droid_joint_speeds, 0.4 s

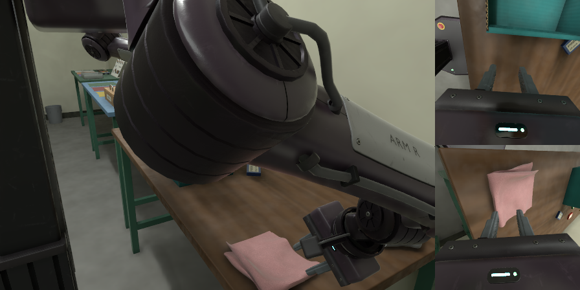R joints -11 42 -5 79 -73 -5 70, 316 -277 83, 3 63 -78, -1 78 63, 34. L joints 11 51 -53 116 -60 -57 30, 310 174 133, 18 0 -98, 98 1 18, 42. Torso joints 945. Base. Camera -32 -578 446, 46 83 -33, 88 -48 0

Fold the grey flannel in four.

[-0.37, 0.05, 0.12, 0.87, 0.32, -0.63, 0.45, 0.67, 0.00, 0.00, 0.00, -0.01, 0.01, 0.00, -0.01, 0.62, 0.002, 0.000, 0.000, 0.000]
